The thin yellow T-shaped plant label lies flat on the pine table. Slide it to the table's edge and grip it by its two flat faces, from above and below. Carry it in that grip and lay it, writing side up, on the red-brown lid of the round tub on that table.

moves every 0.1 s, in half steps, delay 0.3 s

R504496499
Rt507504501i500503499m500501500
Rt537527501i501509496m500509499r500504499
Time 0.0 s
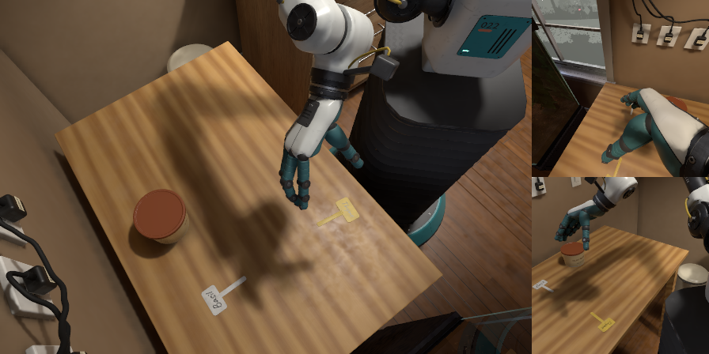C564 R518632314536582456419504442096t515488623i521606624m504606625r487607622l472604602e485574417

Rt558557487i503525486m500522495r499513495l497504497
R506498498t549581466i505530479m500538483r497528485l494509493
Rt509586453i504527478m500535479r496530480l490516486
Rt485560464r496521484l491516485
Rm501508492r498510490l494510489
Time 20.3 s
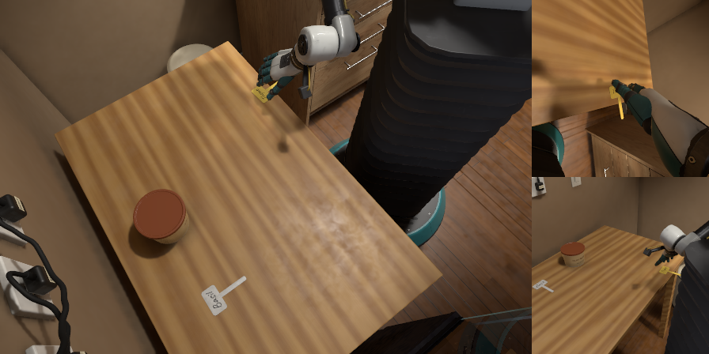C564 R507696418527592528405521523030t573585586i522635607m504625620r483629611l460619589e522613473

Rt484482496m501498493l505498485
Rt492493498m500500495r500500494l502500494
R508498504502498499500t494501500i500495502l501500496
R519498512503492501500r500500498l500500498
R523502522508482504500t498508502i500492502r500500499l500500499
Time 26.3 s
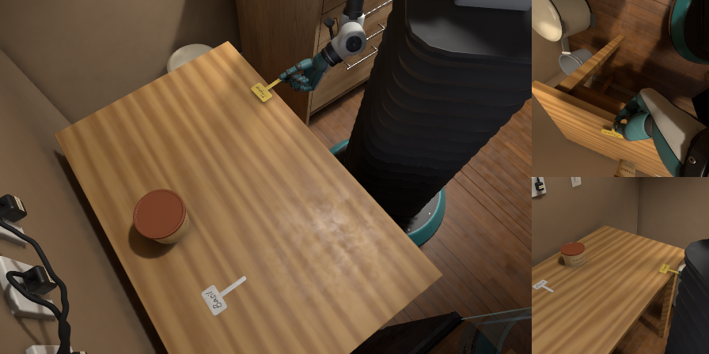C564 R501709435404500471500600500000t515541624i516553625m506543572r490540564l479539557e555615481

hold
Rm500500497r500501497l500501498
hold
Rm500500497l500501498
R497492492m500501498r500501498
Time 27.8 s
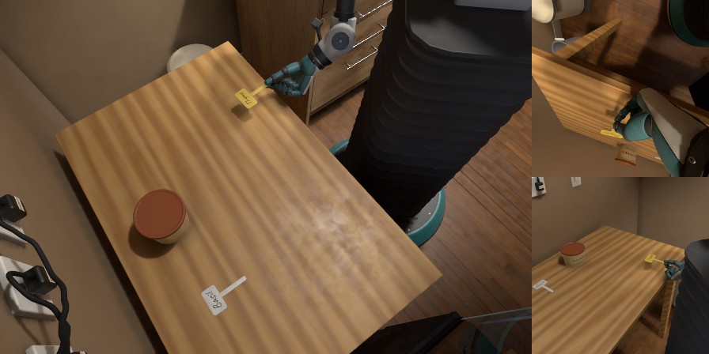C564 R490696417405501469503600495000t515541624i517553625m507545563r490543556l478542550e545613481

R439472397504482499500t503511496
R439474397504484499500
R439476395504486499500
R439478395503488497500
R439480397501490497500
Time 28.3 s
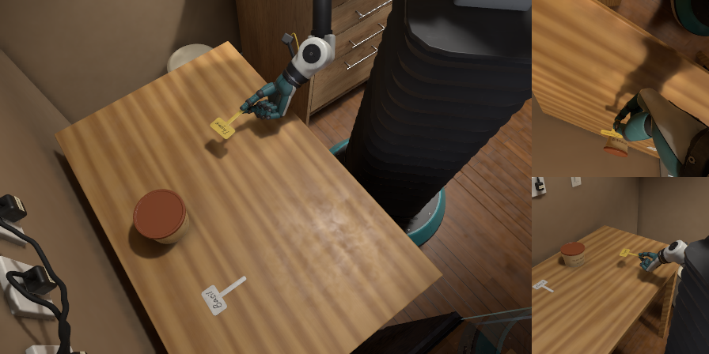C564 R474689391410504456506600497000t515541624i517553625m507545563r490543556l478542550e527617471

R439480397499494496500
R439482395495498493500
R440484398495500491500
R441488402495500491500
R449494417495502491500
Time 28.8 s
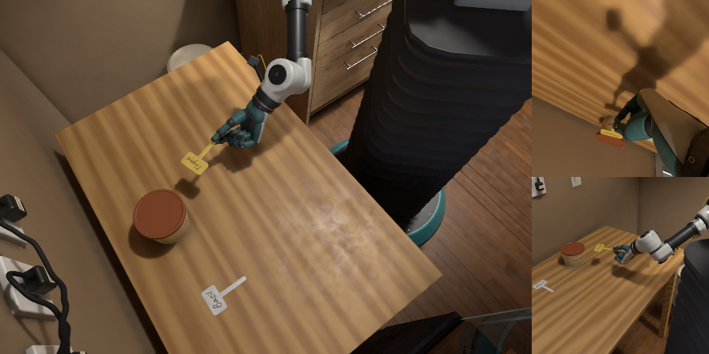C564 R458685364415507448509600499000t516541624i517553625m507545563r490543556l478542550e513623455

R458498430493502492500
R466502448494502494500
R474506465496502495500
R484506480
R495502491499500498500
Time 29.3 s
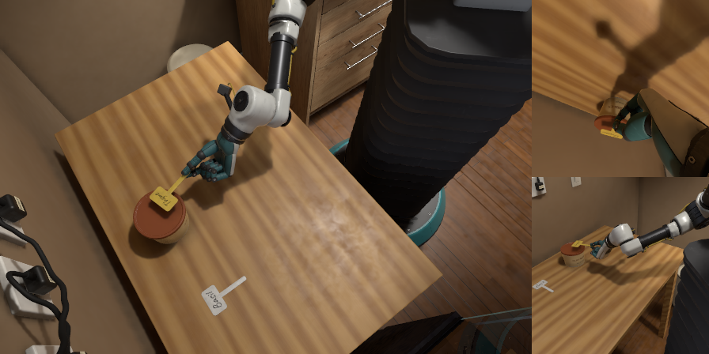C564 R444683342415510448516599493000t516541624i517553625m507545563r490543556l478542550e509631436

hold
hold
hold
hold
R504502499
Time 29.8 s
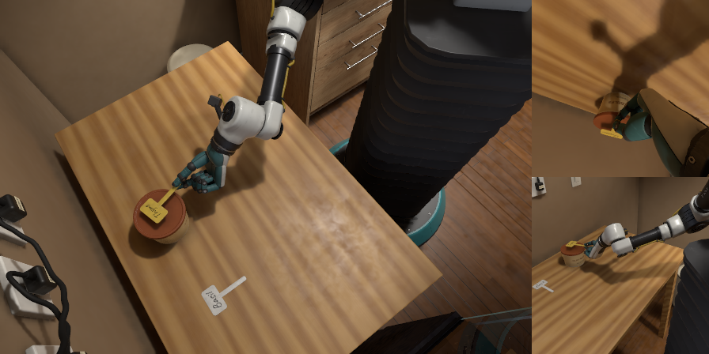C564 R440685337415511449518598491000t516541624i517553625m507545563r490543556l478542550e510634430

R503508497502500499500
R503512497503500497500
R504512499
R504512499
R502512499
R502506499
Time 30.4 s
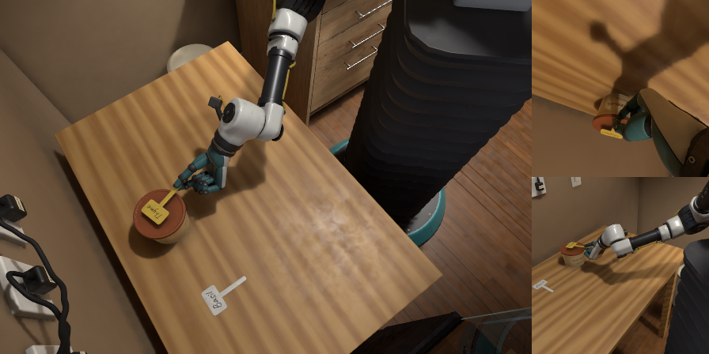C564 R440687337415513449519598492000t516541624i517553625m507545563r490543556l478542550e511635429

R502500499500498500500
hold
hold
hold
Rt501505498i501495498
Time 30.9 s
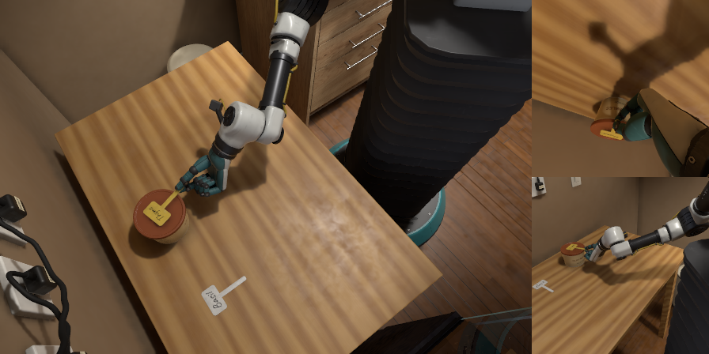C564 R441689337415513448520598492000t516541624i517553625m507545563r490543556l478542550e512636428

Rt499500500i500499500
Rt500498500i500502500
Rt500496500i499504500
Rt501492500i499508500m500500502r500499502l500499501
Rt500492500i499508500m500498507r501496503l501498505
Rm500499504r500499505l500499504
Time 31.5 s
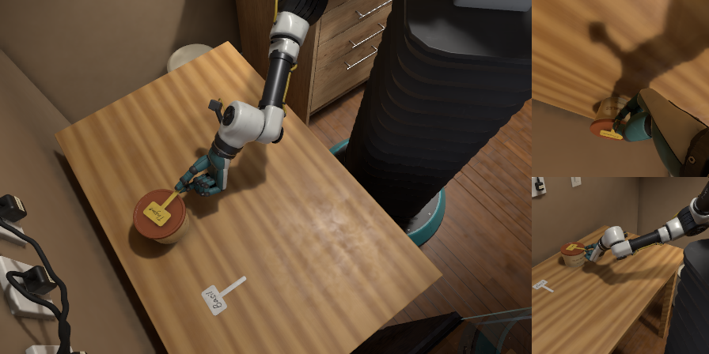C564 R441689337416513448520598493000t515539624i517554625m507545563r490543556l478542550e512635428

Rm500499506r500499504l501498504
R507498502t499498500i499502500m500500505r500501505l501499504
R518496508t500498500m500500505l501499504
R531496516t500497500i500503500r500501503
R542494523i500502500r500500502
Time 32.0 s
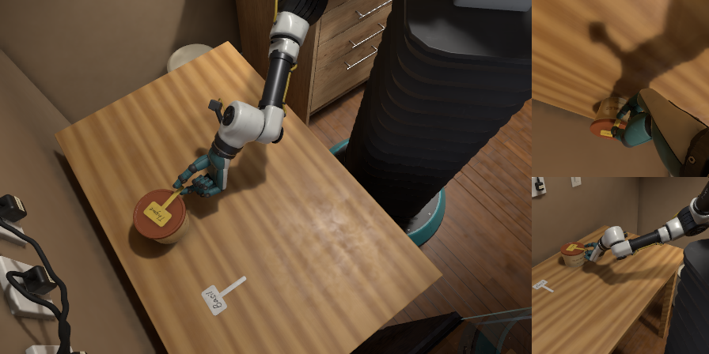C564 R441689337416513448520598493007t515531624i516563625m507544569r490541560l478540555e512635428

R553488530t500494500i500506500l500500501
R562480537r500499501
R565472538t500492500i500507500r500499501
R558464532
R547460525t500495500i500505500
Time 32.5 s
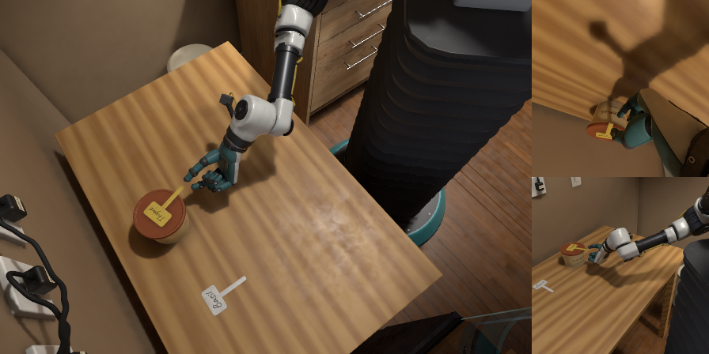C564 R448689341416513448520598493013t515527624i515567625m507544574r490541565l479539559e513635435

R533464516
R520476508
R509486501
hold
hold
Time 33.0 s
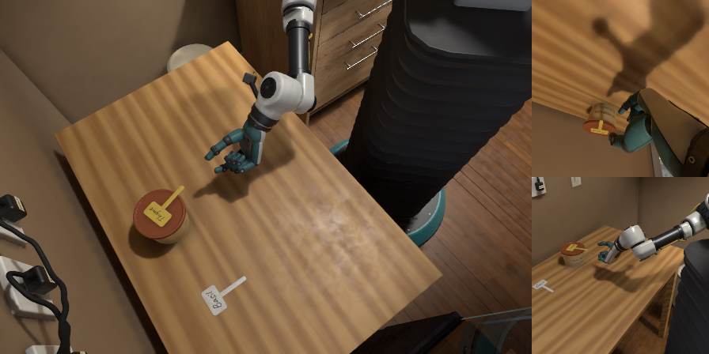C564 R461681349416513448520598493026t515518624i515576625m507544574r490540566l479539560e514629447

hold
hold
hold
hold
hold
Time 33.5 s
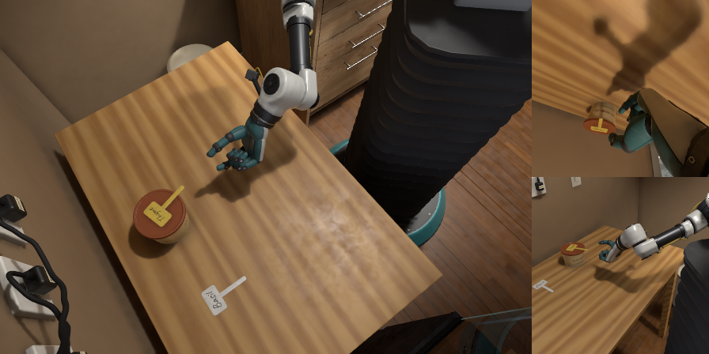C564 R462679350416513448520598493027t515518624i515576625m507544574r490540566l479539560e513629448

hold
hold
hold
hold
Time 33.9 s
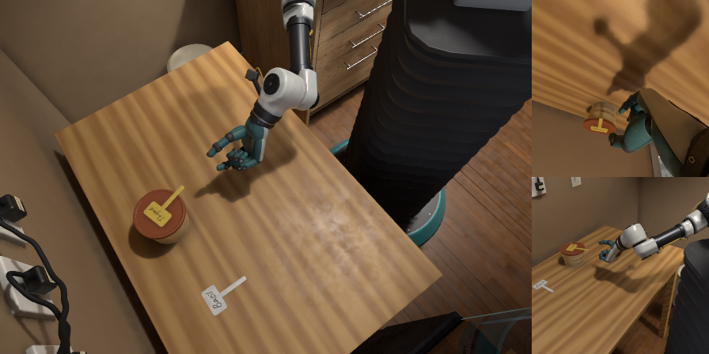C564 R462679350416513448520598493027t515518624i515576625m507544574r490540566l479539560e513629448

hold
hold
hold
hold
hold
hold
hold
hold
hold
hold
R501498497
done
